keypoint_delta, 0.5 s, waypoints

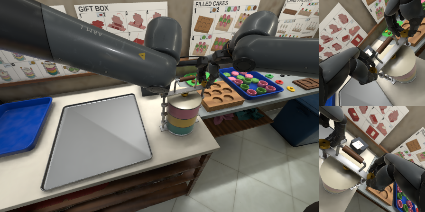R 174 289 436, 0 100 -1, -32 1 95, 19, tips 16 29 123, 25 65 124, 6 63 124, -13 41 58. L 19 288 385, -1 100 0, 2 0 -100, 19, tips 17 -29 123, 25 -65 125, 6 -64 125, -13 -42 57. Base. Head -7 43. Camera 512, 0 69 73, 100 0 0

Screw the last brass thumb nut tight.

R499499500474501520525500487t503518495i499493498m500490496r500501498 L500499499489501519513501485t502486496i500507497m500506498r500499499 B500500500
